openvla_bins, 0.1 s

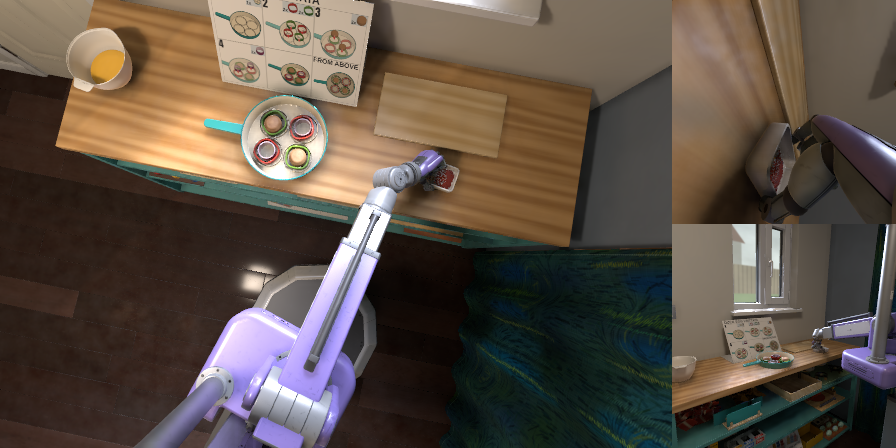R 297 -150 1099, 64 32 69, 38 -92 7, 44, tips 15 3 122, 15 90 122, 7 32 76, -8 29 69, -16 31 59. Base. Camera 1105, 0 -8 -100

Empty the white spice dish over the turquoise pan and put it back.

125 127 119 128 128 128 77 127 130 128 128 127 128 128 129 127 128 129 127 128 128 128 128 128 128
